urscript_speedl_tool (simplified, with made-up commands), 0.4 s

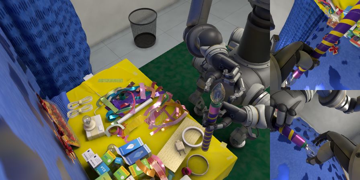R 164 469 353, -55 1 -83, 83 -3 -55, 48, tips 12 9 105, 20 70 106, 5 70 105, -9 34 52, -19 33 47. L 149 598 337, -80 -16 -58, 59 1 -81, 0, tips 12 -32 103, 19 -45 104, 5 -42 103, -8 -37 47, -18 -35 43. Camera 879, -9 77 63, 99 11 0

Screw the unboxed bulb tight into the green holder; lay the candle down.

right: speedl(in_tool([0.001, -0.004, -0.116, -0.01, 0.01, 0.01]), a=5)
right: rq_move(103)
right: set_thumb([0.000, 0.000, 0.000])
right: set_index([0.000, 0.000, 0.000])
right: set_middle([0.000, 0.000, 0.000])
right: set_ring([0.000, 0.000, 0.004])
right: set_little([0.000, -0.001, 0.002])
left: speedl(in_tool([0.000, 0.000, 0.000, 0.00, 0.00, 0.00]), a=5)
left: rq_move(255)
left: set_thumb([0.000, 0.000, 0.000])
left: set_index([0.000, 0.000, 0.000])
left: set_middle([0.000, 0.000, 0.000])
left: set_ring([0.000, 0.000, 0.000])
left: set_little([0.000, 0.000, 0.000])
